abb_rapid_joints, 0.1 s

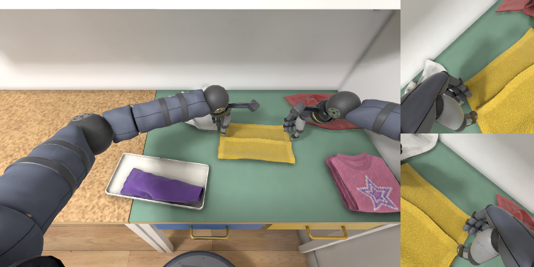R joints 80 55 -101 90 -108 44 -143, 587 -281 848, -16 8 -98, 98 15 -15, 28, tips 15 25 124, 21 68 125, 4 68 126, -12 69 121, -27 71 109. L joints 65 12 -79 79 42 -71 64, 585 -44 848, -16 -8 -98, -98 12 15, 28, tips 15 -25 124, 21 -68 125, 4 -68 125, -12 -69 121, -27 -71 109. Torso joints 697. Base. Head 5 52. Camera 126 6 1401, 61 5 -79, 9 -100 0
T_ROB_R: MoveAbsJ [80.2,55.0,-101.2,89.8,-108.0,43.8,-143.5], vmax, fine, tool0;
T_ROB_R: g_MoveTo 28.0;
T_ROB_R: Set_thumb [15.1,25.2,124.3];
T_ROB_R: Set_index [20.5,68.2,125.0];
T_ROB_R: Set_middle [3.8,68.1,125.8];
T_ROB_R: Set_ring [-12.4,68.6,121.2];
T_ROB_R: Set_little [-27.4,70.5,108.8];
T_ROB_L: MoveAbsJ [64.6,11.8,-79.0,79.4,42.1,-71.4,63.9], vmax, fine, tool0;
T_ROB_L: g_MoveTo 28.3;
T_ROB_L: Set_thumb [14.8,-25.1,124.3];
T_ROB_L: Set_index [21.0,-68.4,125.3];
T_ROB_L: Set_middle [3.8,-68.3,125.0];
T_ROB_L: Set_ring [-12.1,-69.3,121.1];
T_ROB_L: Set_little [-27.4,-71.1,109.5];
Set_torso [696.6];
Set_base [0.0,0.0,0.0];
Set_head [4.9,51.9];

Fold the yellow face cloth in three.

T_ROB_R: MoveAbsJ [80.7,57.8,-100.4,93.0,-111.0,41.8,-141.7], vmax, fine, tool0;
T_ROB_R: g_MoveTo 28.1;
T_ROB_R: Set_thumb [15.0,25.3,124.3];
T_ROB_R: Set_index [20.5,68.3,124.9];
T_ROB_L: MoveAbsJ [65.2,14.1,-79.2,84.1,39.3,-71.6,66.4], vmax, fine, tool0;
T_ROB_L: Set_thumb [15.0,-24.6,124.8];
T_ROB_L: Set_index [21.0,-68.5,125.3];
T_ROB_L: Set_middle [3.8,-68.9,125.2];
T_ROB_L: Set_ring [-12.0,-69.3,121.1];
Set_torso [697.7];
